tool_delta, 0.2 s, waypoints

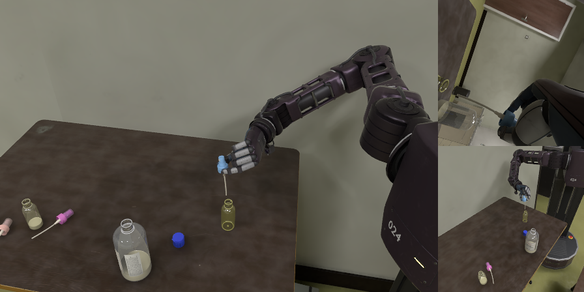R 11 546 633, -91 29 -31, 25 -22 -94, 10, tips 12 24 104, 13 55 105, 5 38 53, -9 36 47, -18 35 43. Camera 731, 0 61 79, 100 0 0

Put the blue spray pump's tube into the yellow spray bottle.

R507503493495497493490t502511497i501490497m500500500r500500500l500500500
